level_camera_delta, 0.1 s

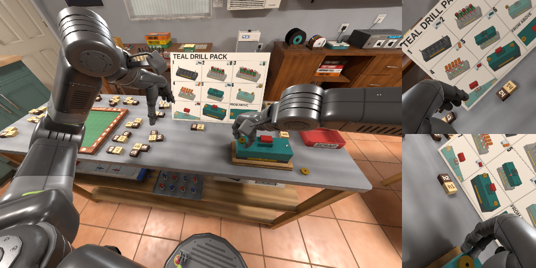R 130 358 301, 0 100 0, -38 0 93, 33, tips 16 23 125, 23 71 125, 6 70 125, -10 40 66, -22 39 59. L -130 248 341, 0 100 -1, -31 -1 -95, 96, tips 15 12 123, 21 -106 124, 4 -106 125, -13 -107 122, -28 -104 102. Base. Head 18 40. Camera 415, -3 73 68, 100 4 0

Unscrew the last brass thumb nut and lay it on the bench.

R500499501500555500499t500500500i500500501m500500501r500500500l500500500 L501500501t500500500m500500500
